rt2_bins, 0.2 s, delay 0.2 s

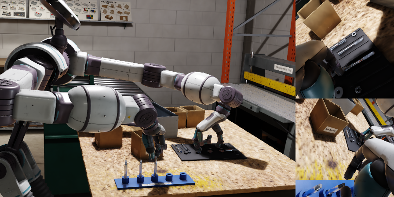R 540 -377 93, 19 2 -98, 35 93 8, 7, tips 24 39 133, 27 77 135, 9 55 93. L 786 -38 30, 16 3 -99, 97 18 16, 42, tips 22 -15 147, 22 -101 148, 9 -55 93. Base. Camera 482 -1726 615, 1 98 -21, 100 0 4

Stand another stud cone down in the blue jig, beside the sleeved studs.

0 128 128 128 128 128 128 241 128 128 128 128 128 128 128 128 128 126 140 128 128 128 128 166 128 128 128 128 128 128 128 128 128 128 128 128
